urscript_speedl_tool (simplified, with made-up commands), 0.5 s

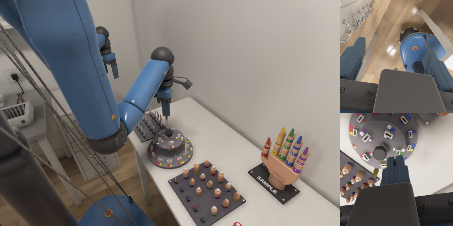R -38 453 644, 0 100 1, 5 -1 100, 2. L -370 461 1068, 0 100 0, 76 0 -65, 94. Base. Camera 634, -3 58 81, 100 5 0

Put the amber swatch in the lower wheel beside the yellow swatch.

right: speedl(in_tool([-0.079, -0.179, 0.090, -0.01, -0.01, -0.95]), a=5)
right: rq_move(254)
left: speedl(in_tool([0.000, 0.000, 0.000, 0.00, 0.00, 0.00]), a=5)
left: rq_move(0)
set_base([0.000, 0.000, 0.000])
